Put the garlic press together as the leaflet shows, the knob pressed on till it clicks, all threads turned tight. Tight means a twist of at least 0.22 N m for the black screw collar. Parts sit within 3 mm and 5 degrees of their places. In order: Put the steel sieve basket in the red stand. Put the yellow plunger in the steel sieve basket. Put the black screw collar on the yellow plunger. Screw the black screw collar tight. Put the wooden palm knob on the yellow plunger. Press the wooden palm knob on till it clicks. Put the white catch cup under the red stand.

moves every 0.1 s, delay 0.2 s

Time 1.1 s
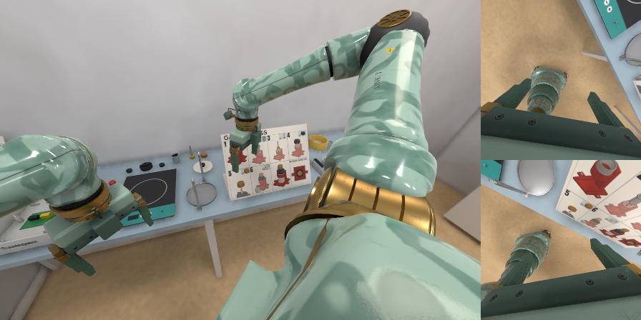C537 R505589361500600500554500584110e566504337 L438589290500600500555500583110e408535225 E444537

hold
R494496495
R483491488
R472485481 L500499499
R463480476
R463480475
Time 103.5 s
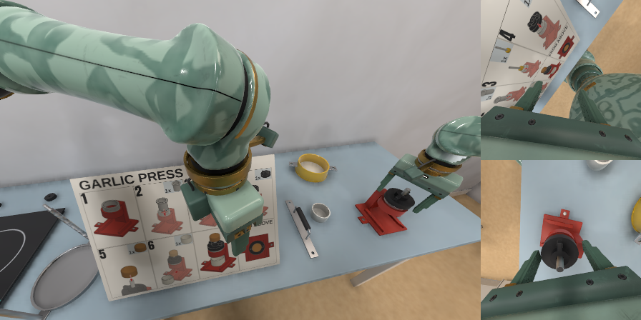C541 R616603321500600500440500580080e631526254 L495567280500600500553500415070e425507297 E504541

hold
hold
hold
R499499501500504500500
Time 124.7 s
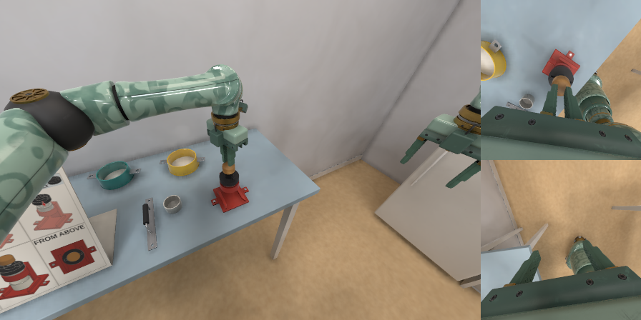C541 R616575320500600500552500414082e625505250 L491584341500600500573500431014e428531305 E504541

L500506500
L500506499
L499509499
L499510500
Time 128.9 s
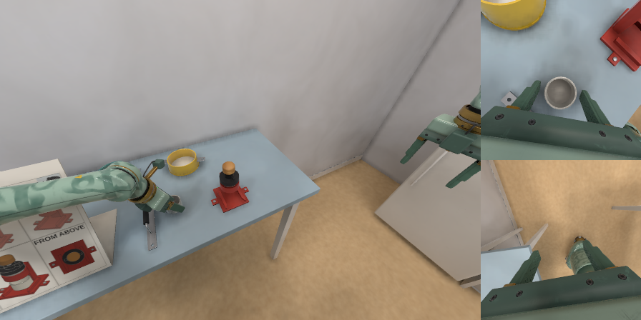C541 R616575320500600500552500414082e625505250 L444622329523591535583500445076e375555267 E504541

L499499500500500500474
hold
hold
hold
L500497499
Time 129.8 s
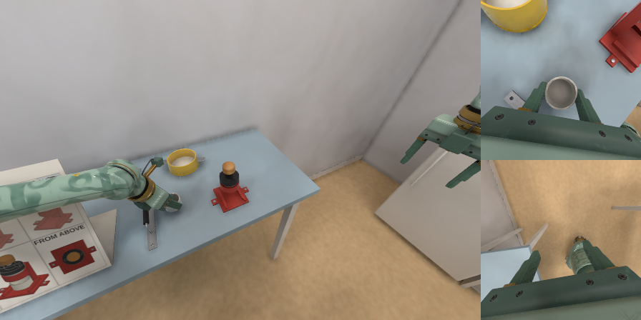C541 R616575320500600500552500414082e625505250 L444615329522591536585500448055e374553267 E504541

L516450499500482500500
L523452499500482500500
L532457498500482500500e525476535
L539464496500482500500
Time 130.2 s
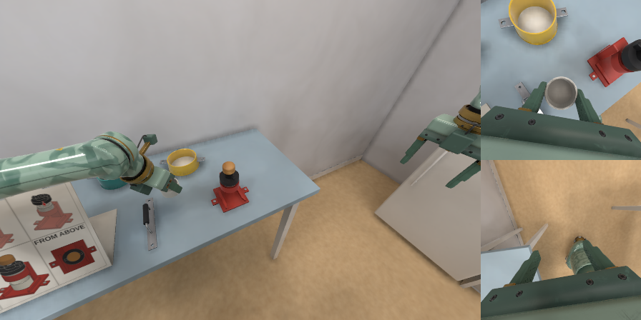C541 R616575320500600500552500414082e625505250 L451592329512590541597500474055e378546274 E504541

L545472495500482500500
L548479495500482500500
L550485494500482500500
L551488493500482500500
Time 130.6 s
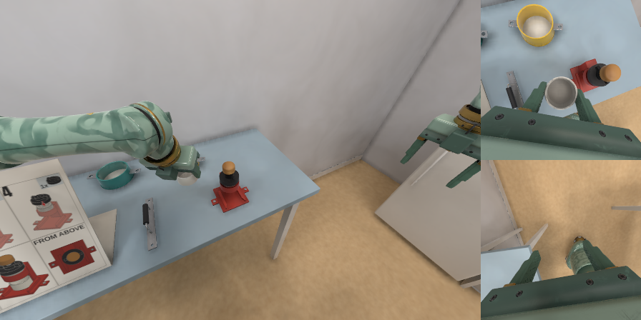C541 R616575320500600500552500414082e625505250 L471581327499591542600500502055e397533292 E504541

L551492493500482500500
L549497493500483499500
L541507493500485499500
L531518494500487499500
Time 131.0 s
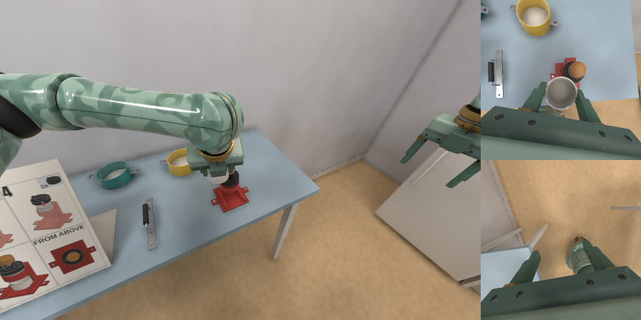C541 R616575320500600500552500414082e625505250 L493579325487591540596501528055e425521302 E504541

L519527497501488499500e531511505
L509531498501490499500e520519505
L503525498500495499500
L500515498
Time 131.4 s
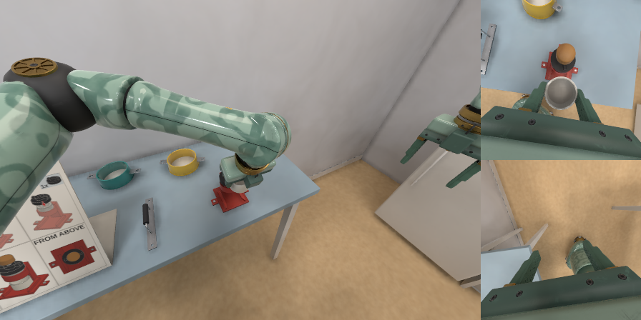C541 R616575320500600500552500414082e625505250 L500589324481590539590500543055e440524304 E504541

L499506499
hold
hold
hold
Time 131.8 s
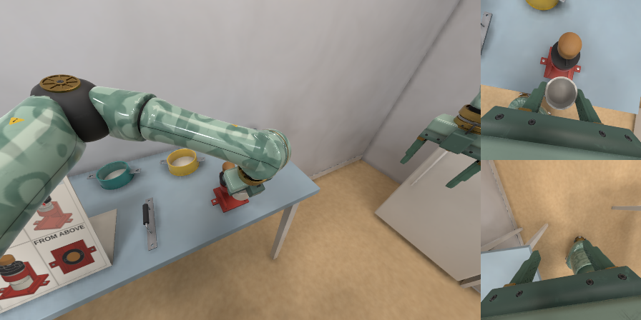C541 R616575320500600500552500414082e625505250 L500593323481591538590500544055e440527305 E504541

hold
L499510500
L499523501
L498533502
L497539502
L496540502
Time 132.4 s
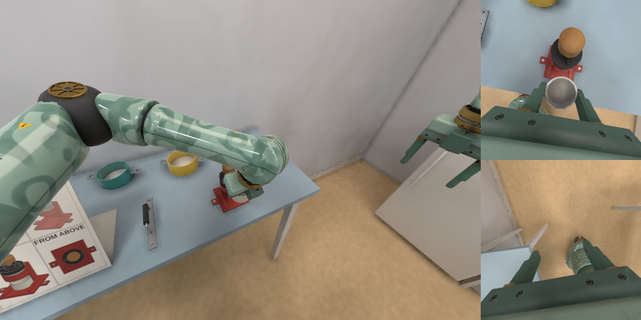C541 R616575320500600500552500414082e625505250 L500600324481591538590500544055e441533306 E504541

L496536502
L495526506
L493515512
L493507513
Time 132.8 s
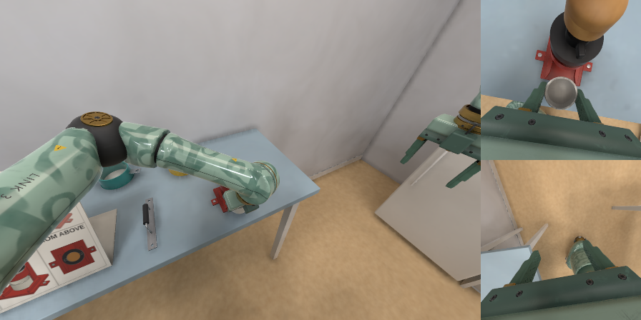C541 R616575320500600500552500414082e625505250 L498617326481591538590500544055e440544306 E504541

L494502512
L495501509
L496502506
L498501503
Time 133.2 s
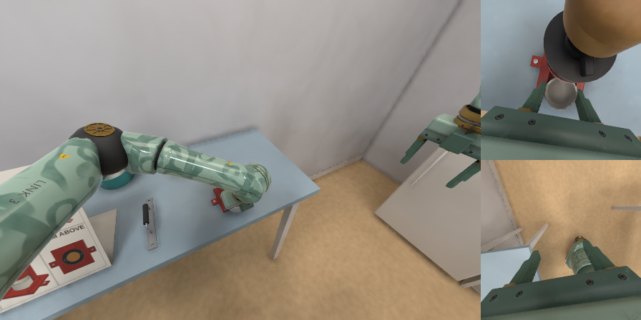C541 R616575320500600500552500414082e625505250 L495620332482591538590500544055e438546306 E504541

hold
hold
hold
L500500500
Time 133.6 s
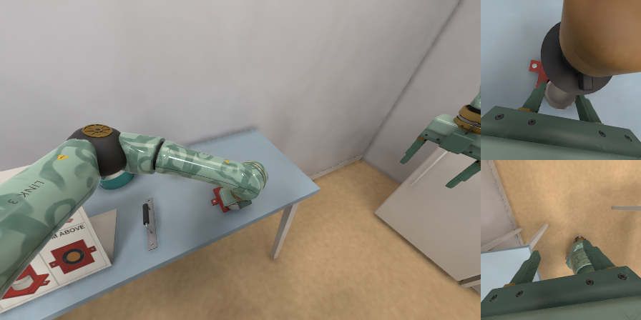C541 R616575320500600500552500414082e625505250 L495620333482591538590500544055e437546306 E504541

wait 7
L500500500500500500517
hold
L500501500
hold
hold
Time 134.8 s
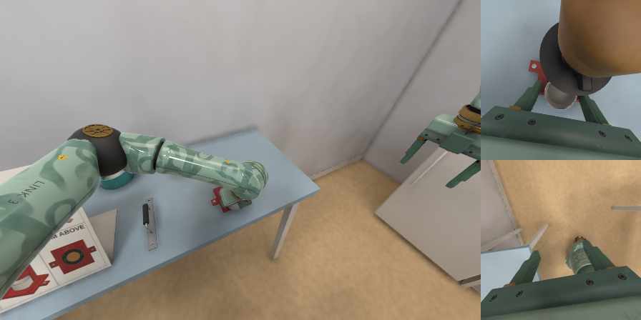C541 R616575320500600500552500414082e625505250 L495620333482591538590500544072e437546306 E504541

L500499499
L501499496
L506499487
L509499480
L510499479
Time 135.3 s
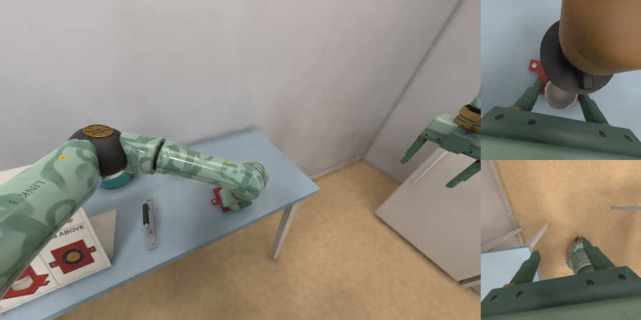C541 R616575320500600500552500414082e625505250 L496620330482591538590500544072e439546306 E504541

L509499482
L505499488
L503500494
L501500498
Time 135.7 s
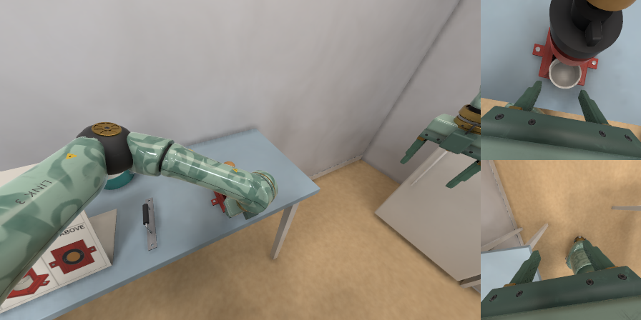C541 R616575320500600500552500414082e625505250 L499620323481591538590500544072e443545306 E504541

hold
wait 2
L500499500500500500460
L500499499500500500460
L500499499500500500460
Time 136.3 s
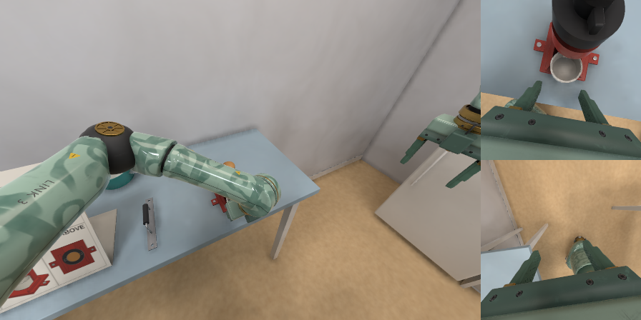C541 R616575320500600500552500414082e625505250 L500620322481591538590500544072e443545306 E504541

L500500500500500500480
hold
hold
hold
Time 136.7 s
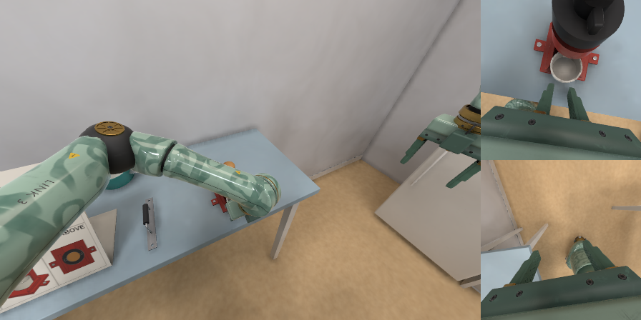C541 R616575320500600500552500414082e625505250 L500620322481591538590500544022e443545306 E504541

L498499502
L496500506
L494500511
L492500515
L491500517
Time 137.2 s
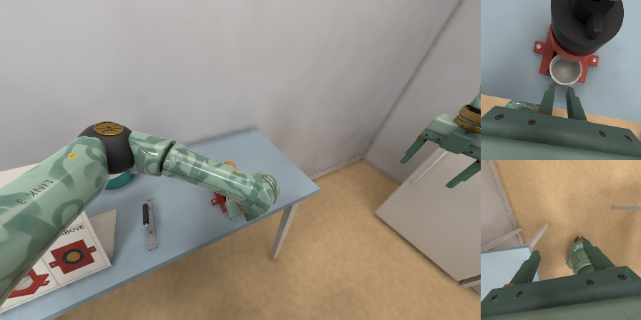C541 R616575320500600500552500414082e625505250 L499620324481591538590500544022e441545306 E504541

L491500516
L494499511
L496499507
L498499504
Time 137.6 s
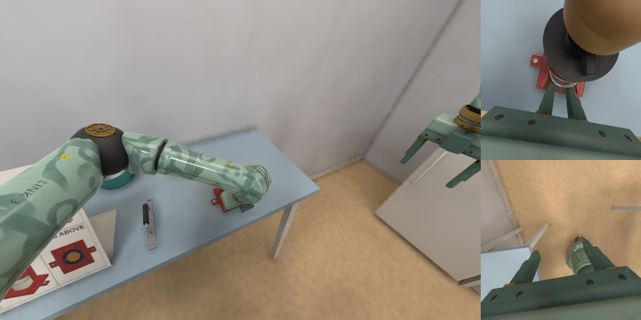C541 R616575320500600500552500414082e625505250 L495620331481591538590500544022e438546306 E504541

L499500501
hold
hold
L501499498500499500540
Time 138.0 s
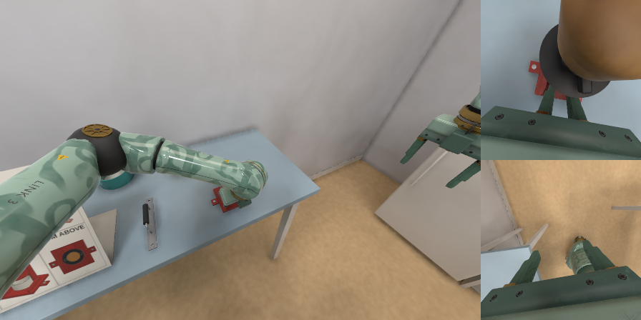C541 R616575320500600500552500414082e625505250 L495620333482591538590500544022e437546306 E504541

L505499490500499500540
L508497482500500500537
L509491480
L509483482
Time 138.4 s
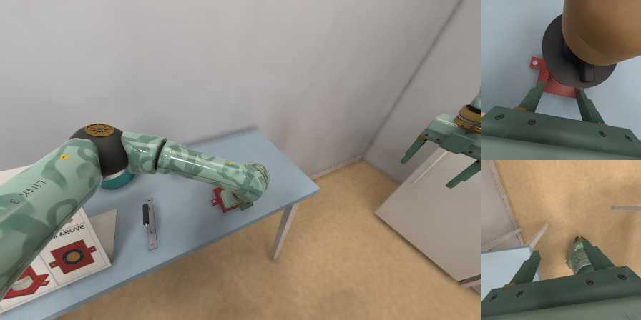C541 R616575320500600500552500414082e625505250 L496620329481591538589500545064e439545306 E504541

L506471489
L503461495
L501455497
L500453498
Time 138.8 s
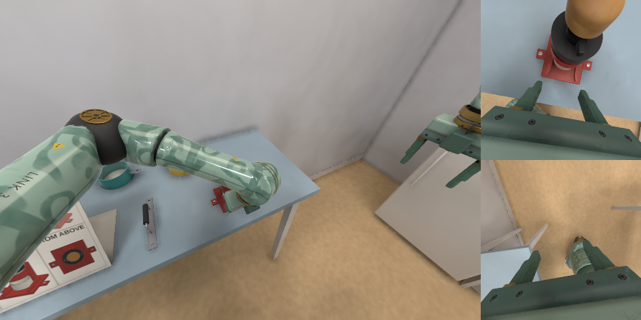C541 R616575320500600500552500414082e625505250 L499605324481591538589500545070e441536306 E504541

L500452499e496469495
L500453500
L500461500
L501471499
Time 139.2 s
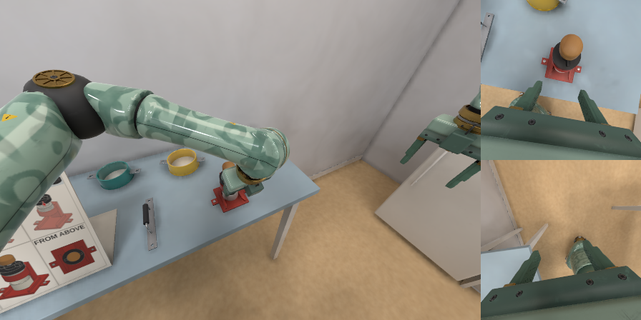C541 R616575321500600500552500414082e625505250 L499585323481591538590500545070e439522304 E504541

L501481499
L500488500
hold
hold
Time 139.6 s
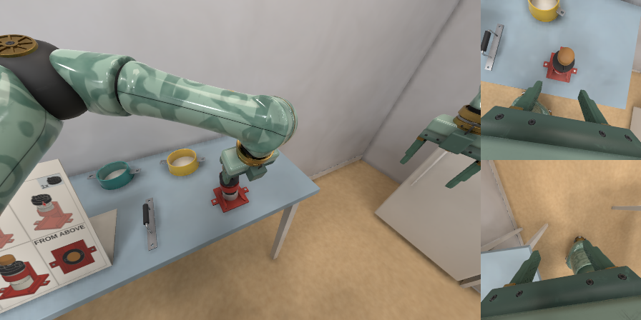C541 R616575321500600500552500414082e625505250 L500578323481591538589500545070e439515302 E504541

hold
L500499499
hold
hold
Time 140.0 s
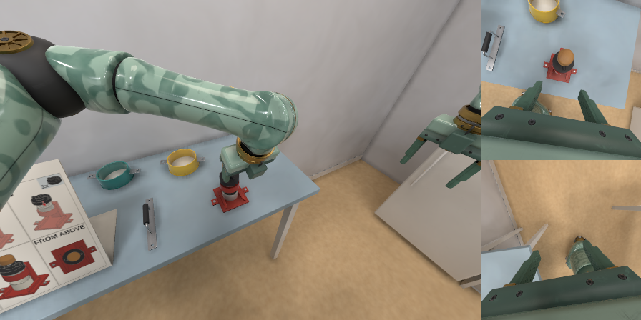C541 R616575321500600500552500414082e625505250 L500578323481591538589500545070e439515302 E504541

hold
hold
hold
hold
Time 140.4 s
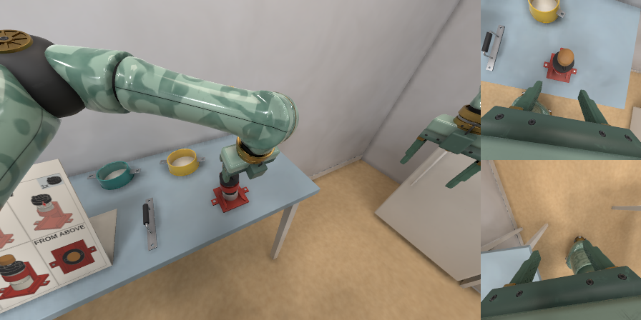C541 R616575321500600500552500414082e625505250 L500578323481591538589500545070e439515302 E504541

done
